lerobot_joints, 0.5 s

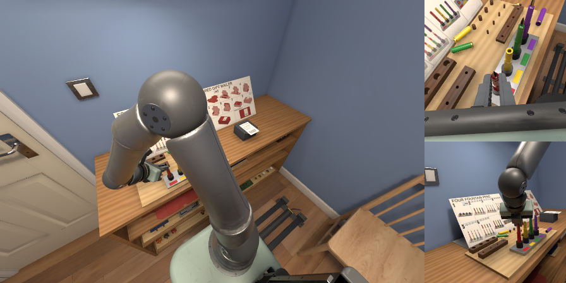R joints -14 20 26 128 -62 65 143, 431 95 143, 36 -61 -70, -86 -50 0, 11. Torso joints 476. Base. Camera 1 107 689, 59 -37 -72, -53 -85 0
{"j1.pos": -13.6, "j2.pos": 19.8, "j3.pos": 26.2, "j4.pos": 127.6, "j5.pos": -62.4, "j6.pos": 64.6, "j7.pos": 142.9, "grip.pos": 10, "t1.pos": 475.8, "forward.pos": 0.0, "left.pos": 0.0, "turn_left.pos": 0.0}

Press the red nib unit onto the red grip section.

{"j1.pos": -13.6, "j2.pos": 20.8, "j3.pos": 25.8, "j4.pos": 127.8, "j5.pos": -63.2, "j6.pos": 64.0, "j7.pos": 143.8, "grip.pos": 0, "t1.pos": 475.7, "forward.pos": 0.0, "left.pos": 0.2, "turn_left.pos": 0.0}
